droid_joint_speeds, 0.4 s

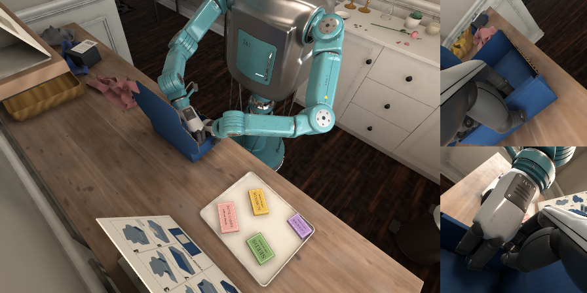R joints 71 -1 -56 58 72 -62 -36, 566 105 889, 3 13 -99, 20 97 13, 5, tips 16 37 125, 21 56 125, 4 56 125. L joints 58 32 -51 87 84 -74 -50, 509 111 846, 0 -4 -100, -5 100 -4, 8, tips 15 -32 123, 20 -54 124, 3 -54 122. Torso joints 268. Base. Camera 910 531 1575, -45 -41 -80, -70 71 3

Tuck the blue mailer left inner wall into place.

[0.07, 0.05, 0.02, 0.16, -0.01, -0.11, 0.14, 0.92, 0.000, 0.000, 0.000, 0.000, 0.000, 0.000, -0.002, -0.002, -0.001, -0.01, 0.01, 0.00, 0.03, -0.01, 0.00, 0.02, 0.92, 0.003, 0.001, 0.004, 0.003, -0.007, 0.003, 0.003, -0.010, 0.009, 0.000, 0.000, 0.000, 0.000]
